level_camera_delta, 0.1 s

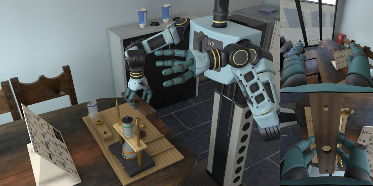R -42 662 1026, 0 100 -1, -86 0 -51, 49, tips 18 -32 130, 19 33 131, -19 33 131, -19 -32 131. L 49 347 723, -99 7 -11, -11 -2 99, 112, tips 19 66 131, 19 -66 131, -19 -66 131, -19 66 131. Base. Camera 992, -3 51 86, 100 6 0

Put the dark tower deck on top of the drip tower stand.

R455486478499498500485t500525493i500460484m500460484r500540484 L500500500500500500500i500500500m500500500 B500500500
